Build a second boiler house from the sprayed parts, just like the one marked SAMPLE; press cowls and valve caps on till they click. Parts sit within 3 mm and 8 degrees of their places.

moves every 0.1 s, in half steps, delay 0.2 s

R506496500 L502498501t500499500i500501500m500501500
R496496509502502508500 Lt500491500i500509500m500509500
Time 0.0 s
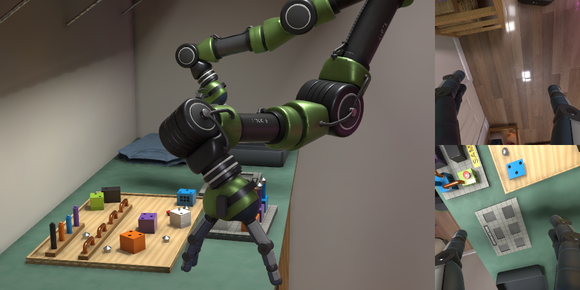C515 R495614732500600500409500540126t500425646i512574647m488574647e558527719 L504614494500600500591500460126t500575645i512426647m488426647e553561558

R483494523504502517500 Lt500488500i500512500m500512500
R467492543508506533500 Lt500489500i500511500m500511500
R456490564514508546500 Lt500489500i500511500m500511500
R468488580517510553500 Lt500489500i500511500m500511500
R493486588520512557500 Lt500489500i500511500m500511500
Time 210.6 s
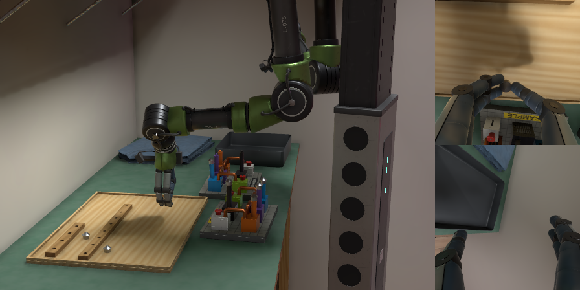C515 R549597838479567571482426564126t500425646i512574647m488574647e579572730 L465645675500600497521503598011t500514644i512486646m488485646e544573644

L550442681502496500500
L558444679
L567448677502496500500
L578450676
L587456672502496500500
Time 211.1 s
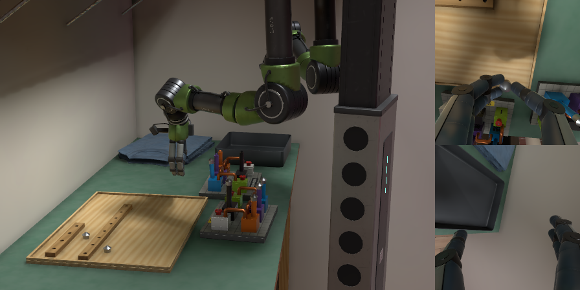C515 R549597838479567571482426564126t500425646i512574647m488574647e579572730 L472635710500600496519504598011t500514644i512487646m488485646e536574641

L594464668
L594480654500496502500
L590498634
L571518600
L549532564
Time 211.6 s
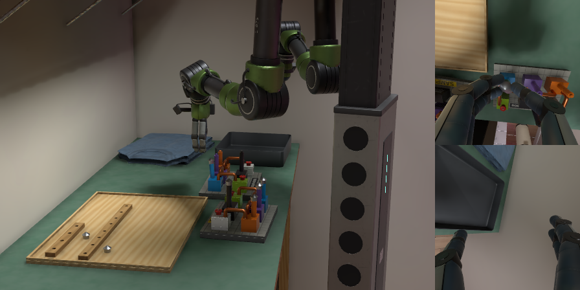C515 R549597838479567571482426564126t500425646i512574647m488574647e579572730 L486627740499600495517505598011t500514644i512487646m488485646e526574652

L527528532
hold
L505506503t500496499i500503499m500505498
hold
hold
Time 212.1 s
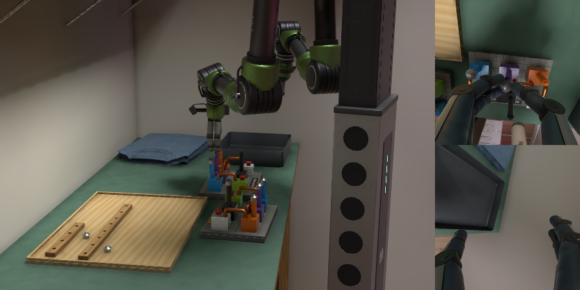C515 R549597839479567571482426564126t500425646i512574647m488574647e579572730 L497631757499600495516505599011t500514644i512487646m488485646e524573661

hold
L503502497501500498500
L504504499
L504508499
L502512500
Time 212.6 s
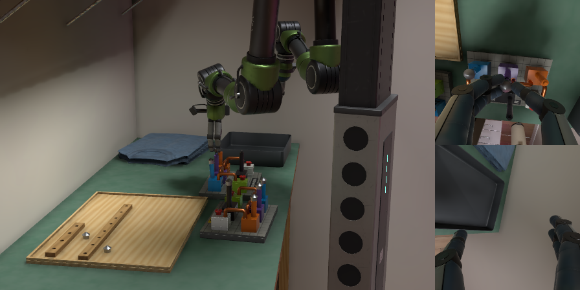C515 R549597838479567571482426564126t500425646i512574647m488574647e579572730 L498632757499600496516504599011t500514645i512487646m488486646e524573661

L501514498
L501514498
L501510498
hold
L501502498
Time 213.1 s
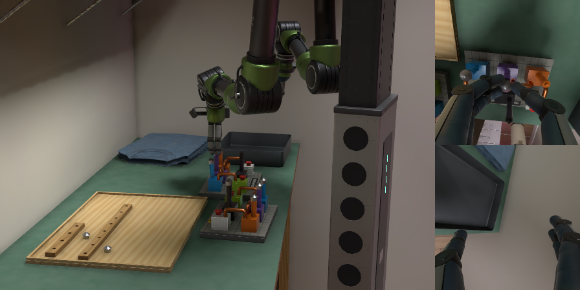C515 R549597838479567571482426564126t500425646i512574647m488574647e579572730 L498634757500600496516504599011t500514645i512487646m488486646e524573661

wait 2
Lt500498499i500502499m500502499
Lt500501500i500501500m500500501
Lt500502500i500498500m500499500
Lt500503500i500497500m500497500
Lt500504500i500495500m500496500
Lm500496500
Li500497500
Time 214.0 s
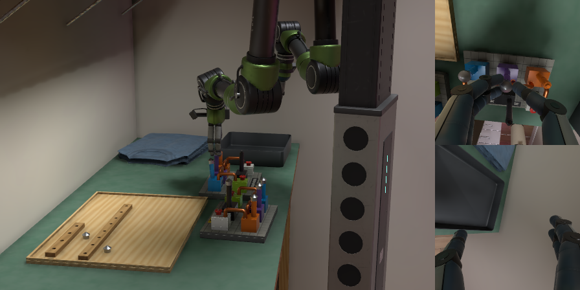C515 R549597838479567571482426564126t500425646i512574647m488574647e579572730 L498635757500600496516504599014t500516645i512486646m488485647e524573661

Lt500502500i500498500
L502490500
L502476501
L502468510502500500500
L505472519506500499500
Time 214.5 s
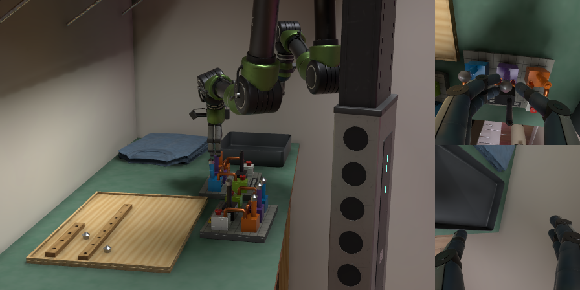C515 R549597838479567571482426564126t500425646i512574647m488574647e579572730 L498635757500600496516504599023t500520645i512481646m488480647e524573661

L506482523508500500500
L504494517
L504506507
L502516500
L500522494
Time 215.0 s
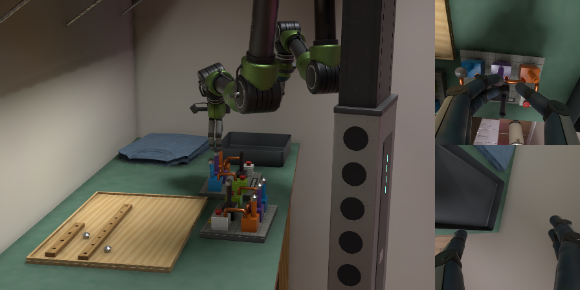C515 R549597838479567571482426564126t500425646i512574647m488574647e579572730 L498631760500600499516501599023t500521645i512481646m488480647e524573662

L501524489
L501524487i500498501m500498501
L501522487i500496502
Li500495503m500495502
Li500494503m500494503
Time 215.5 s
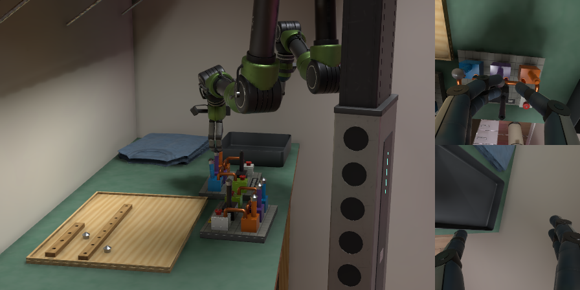C515 R549597838479567571482426564126t500425646i512574647m488574647e579572730 L498632761500600500516500599020t500521645i512484644m488484644e524572662

Li500493504
Li500492504m500492504
Li500491505
L502514493i500491505m500491505
L501506498i500490504m500491504
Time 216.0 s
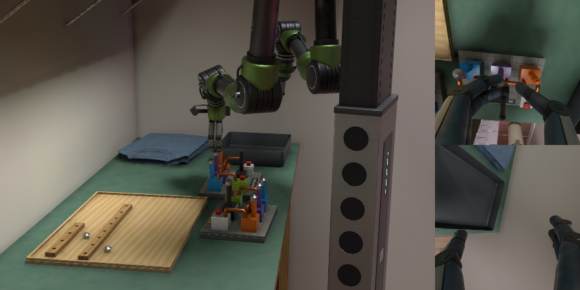C515 R549597838479567571482426564126t500425646i512574647m488574647e579572730 L498632760500600500516500599020t500521645i512484644m488483645e524573662

L502494500i500490504m500491504
L502482500
L493464487
L480446468i500497501
L457446437t500502500i500502498m500502498
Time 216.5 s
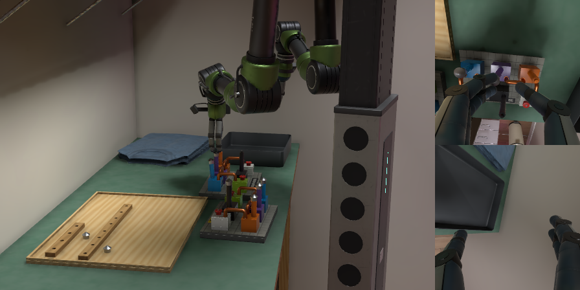C515 R549597838479567571482426564126t500425646i512574647m488574647e579572730 L498631761500600499516501599030t500521645i512474649m488475649e524573662

L434466403500502500500i500504497m500504497
L413490377i500504497
L403508362
L397520355500502500500i500501500
L397528353500504500500
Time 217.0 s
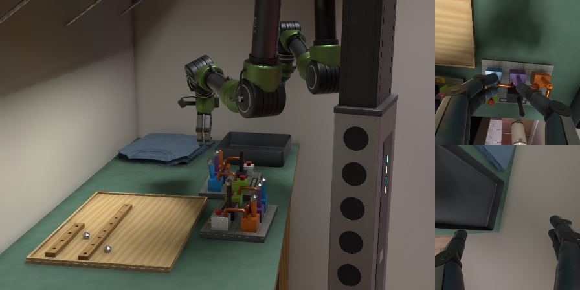C515 R549597838479567571482426564126t500425646i512574647m488574647e579572730 L488624746500600500517500599028t500523645i512477647m488478647e525574654

L397532353
L397536355
L399540354498502500500
L397542355498504500500
L397542355
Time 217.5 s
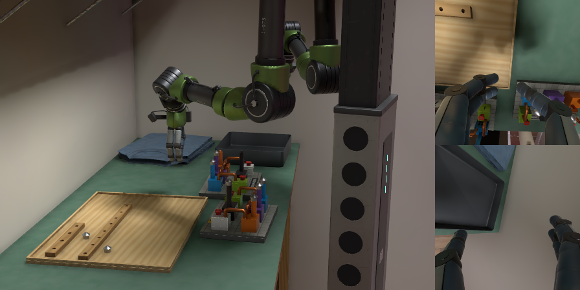C515 R549597838479567571482426564126t500425646i512574647m488574647e579572730 L467629718501600501518499598028t500523645i512478647m488478647e530574646

L397542355
L397542353499502502500
L397540353499504502500
L395538353
L395534353
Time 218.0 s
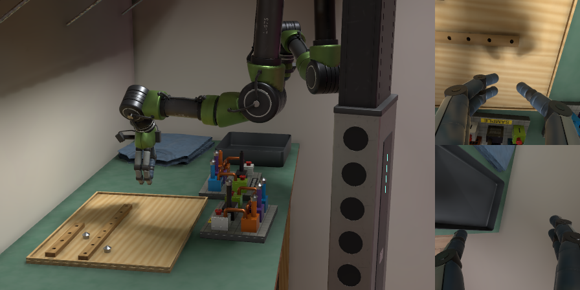C515 R549597838479567571482426564126t500425646i512574647m488574647e579572730 L447638691501600501520499598028t500523645i512478647m488478647e527574648

L394530351498502500500
L394526351498502500500
L400524356498504500500
L409528370
L428532394
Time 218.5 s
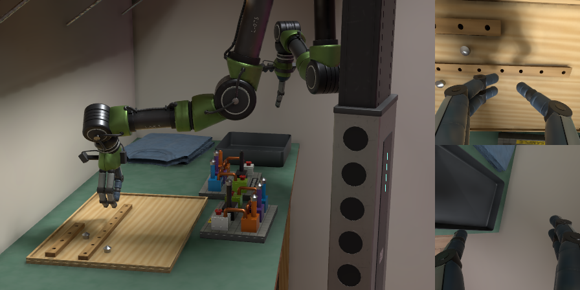C515 R549597838479567571482426564126t500425646i512574647m488574647e579572730 L429644665500600501522499598028t500523645i512478647m488478647e510572647

L451538428
L473534457
hold
hold
hold
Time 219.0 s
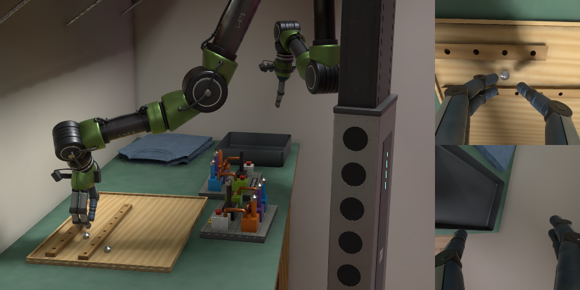C515 R549597838479567571482426564126t500425646i512574647m488574647e579572730 L415651646500600501523499597028t500523645i512478647m488478647e492566641

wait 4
L500498502
hold
hold
L500510502
L499522502498502500500
L499532502
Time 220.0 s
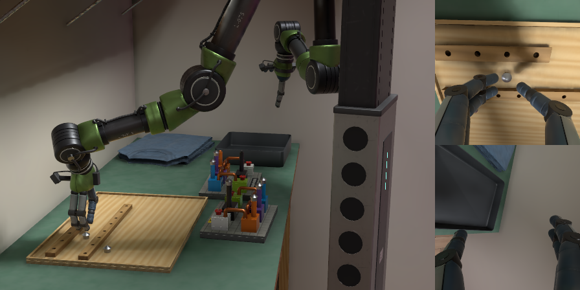C515 R549597838479567571482426564126t500425646i512574647m488574647e579572730 L415652645500600500523500597028t500523645i512478647m488478647e490565640

L500534502
L502528501500500500500
L502522500
hold
hold
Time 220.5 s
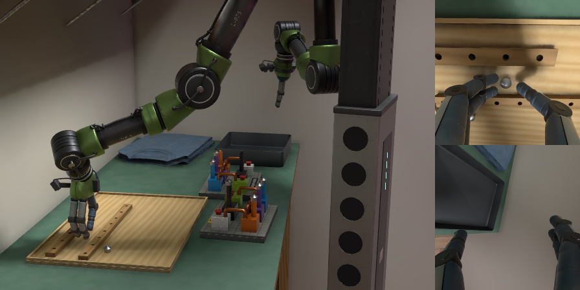C515 R549597838479567571482426564126t500425646i512574647m488574647e579572730 L414657646500600499524501597028t500523645i512478647m488478647e487564640

hold
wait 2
Lt500499500i500502500m500501500
L501500498t500496499i500504499m500504499
Lt500493500i500505500m500505500
Lt500496500i500505500
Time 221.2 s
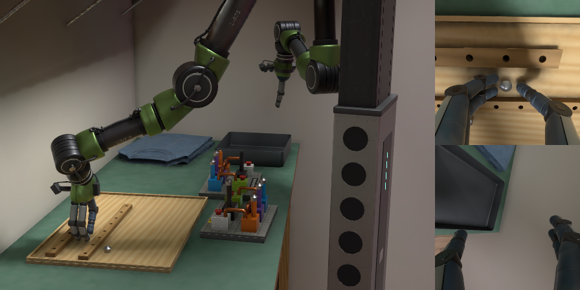C515 R549597838479567571482426564126t500425646i512574647m488574647e579572730 L414659646500600500524500597027t500522645i512478647m488478647e486563640

Lt500497501i500504501m500504501
Lt500496501i500505500m500505500
Lm500505500
Lt500497499i500504499m500503499
Lt500494497i500505498m500505498
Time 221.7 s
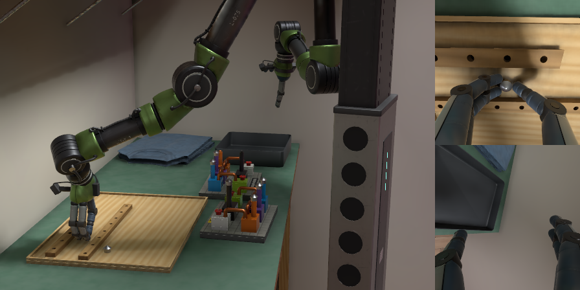C515 R549597838479567571482426564126t500425646i512574647m488574647e579572730 L414659645500600500524500597016t500517645i512484647m488484647e485563640

L502498501t500492496i500507497m500506497
L503482503
L509464510m500506498
L522446531i500506498
L542438560
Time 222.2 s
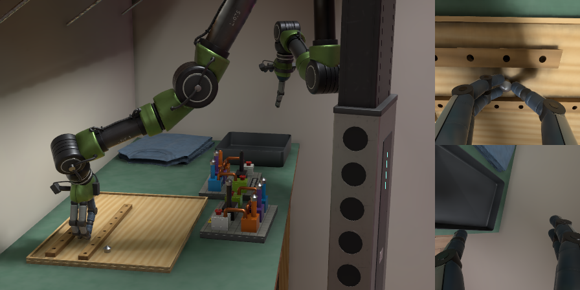C515 R549597838479567571482426564126t500425646i512574647m488574647e579572730 L414658646500600500524500597011t500514645i512487646m488486646e486563640

L568442596500498500500m500507498
L588452626498498500500
L603462647498496500500
L610466658
L612466659
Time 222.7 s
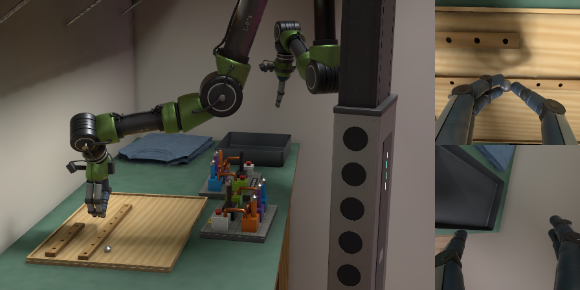C515 R549597838479567572482426564126t500425646i512574647m488574647e579572730 L424648661500600499523501597011t500514644i512487646m488486646e501570645

L612464659500498500500
L611462660500496500500
L611460660
L611456660
L611454660502498500500
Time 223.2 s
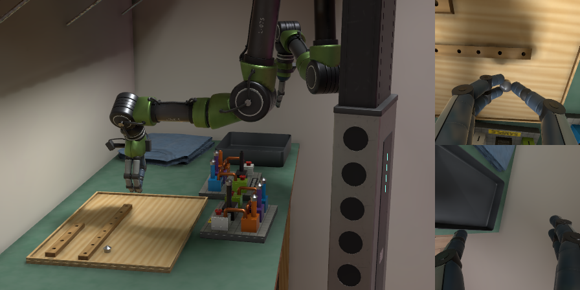C515 R549597838479567571482426564126t500425646i512574647m488574647e579572730 L443642688499600497522503598011t500514644i512487646m488486646e521574649

L610454658502496500500
L611456660
L611456660502496500500
L611458660
L611460662500498500500
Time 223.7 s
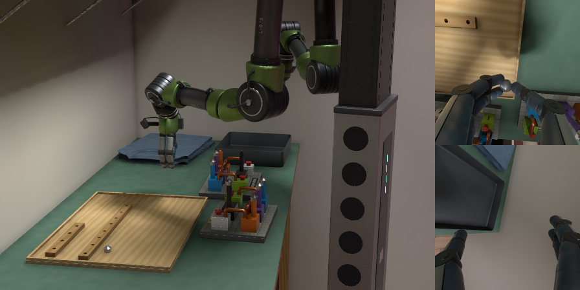C515 R549597838479567571482426564126t500425646i512574647m488574647e579572730 L463634719499600496519504598011t500514644i512487646m488486646e527574649

L611464662500498500500
L612468664500496500500
L611478662
L604500649
L593524631502498500500
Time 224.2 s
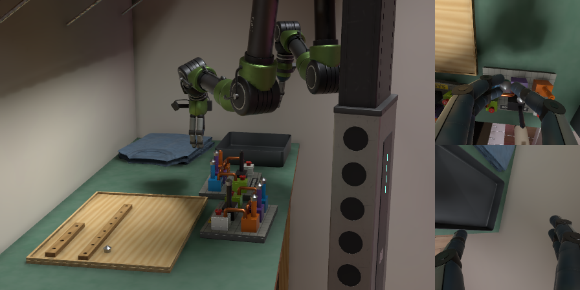C515 R549597838479567571482426564126t500425646i512574647m488574647e579572730 L486626753499600495517505598011t500514645i512487646m488486646e522573660

L569544594
L544550559
L521540528
hold
hold
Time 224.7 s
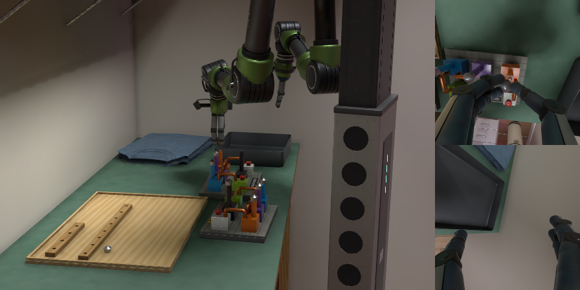C515 R549597839479567571482426564126t500425646i512574647m488574647e579572730 L500631774499600495516505599011t500514645i512487646m488486646e521569676

hold
hold
hold
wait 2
L499498496
hold
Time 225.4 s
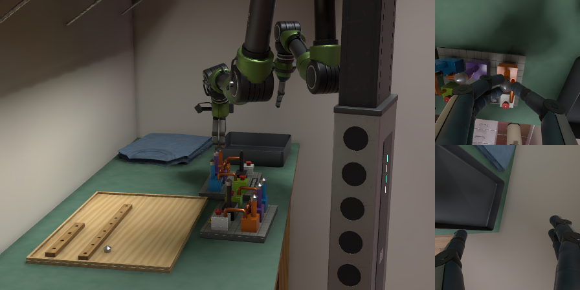C515 R549597839479567571482426564126t500425646i512574647m488574647e579572730 L501634775499600496516504599011t500514645i512487646m488486646e521568677

L501500496
L501500496
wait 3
L500500498
L500502498
L500506498
L501508498
L501512498
L501514498
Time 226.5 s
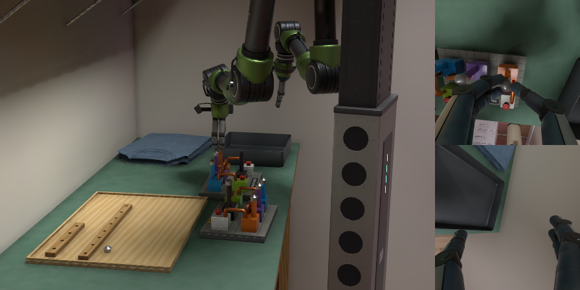C515 R549597838479567571482426564126t500425646i512574647m488574647e579572730 L501634775499600496516504599011t500514645i512487646m488486646e521568677

hold
hold
hold
hold
Lt500496499i500504499m500506498
